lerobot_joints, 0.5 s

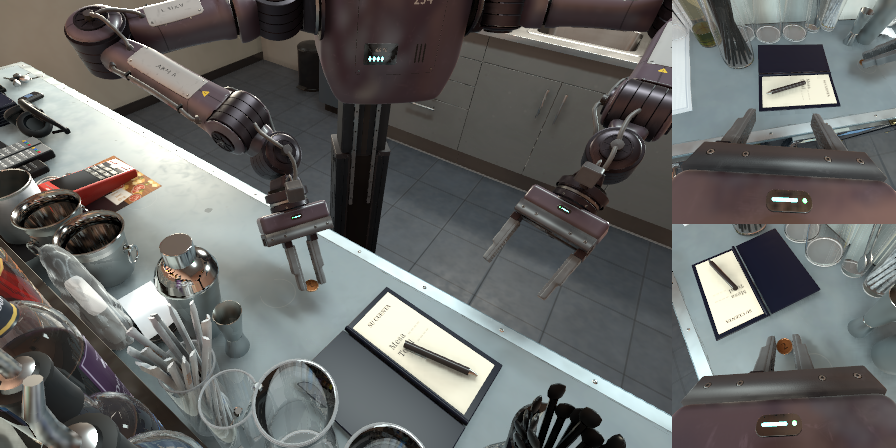R joints 62 77 -83 131 -34 -36 -77, 480 -206 58, 65 20 -74, 29 -96 0, 23. L joints 100 58 -112 109 -28 6 -95, 557 94 125, 39 -63 -67, -86 -52 0, 80. Torso joints 845. Camera 875 -236 563, -71 12 -69, 14 99 3
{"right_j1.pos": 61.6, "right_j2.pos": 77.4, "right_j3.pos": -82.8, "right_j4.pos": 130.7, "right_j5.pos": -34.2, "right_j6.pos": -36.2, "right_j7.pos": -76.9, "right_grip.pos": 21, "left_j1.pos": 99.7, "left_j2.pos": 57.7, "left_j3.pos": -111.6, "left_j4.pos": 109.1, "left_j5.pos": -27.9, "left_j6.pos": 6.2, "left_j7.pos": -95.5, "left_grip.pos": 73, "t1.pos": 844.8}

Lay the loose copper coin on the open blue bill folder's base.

{"right_j1.pos": 66.8, "right_j2.pos": 51.0, "right_j3.pos": -82.6, "right_j4.pos": 118.7, "right_j5.pos": -48.4, "right_j6.pos": -45.8, "right_j7.pos": -62.5, "right_grip.pos": 13, "left_j1.pos": 99.8, "left_j2.pos": 57.9, "left_j3.pos": -111.5, "left_j4.pos": 109.4, "left_j5.pos": -28.0, "left_j6.pos": 6.2, "left_j7.pos": -95.4, "left_grip.pos": 73, "t1.pos": 843.9}
